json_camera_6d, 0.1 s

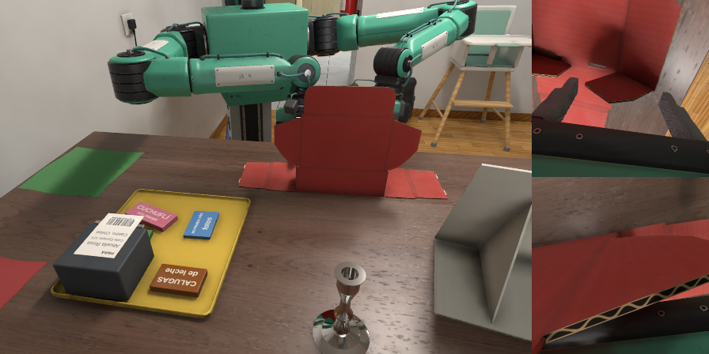R 81 -50 866, -1 93 38, -99 -6 13, 0. L 311 -95 936, -1 91 42, 14 -41 90, 100. Base. Camera 504, -2 -84 -54
{"right": {"position": [0.081, -0.050, 0.866], "rotation": [-0.147, 0.374, -0.916, -0.989, -0.062, 0.133], "gripper": 0.000}, "left": {"position": [0.311, -0.095, 0.936], "rotation": [-0.990, -0.065, 0.124, 0.140, -0.414, 0.899], "gripper": 0.100}, "base": [0.000, 0.000, 0.000]}

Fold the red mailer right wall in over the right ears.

{"right": {"position": [0.082, -0.045, 0.872], "rotation": [-0.145, 0.384, -0.912, -0.989, -0.063, 0.132], "gripper": 0.000}, "left": {"position": [0.310, -0.095, 0.930], "rotation": [-0.990, -0.065, 0.124, 0.140, -0.414, 0.899], "gripper": 0.080}, "base": [0.000, 0.000, 0.000]}
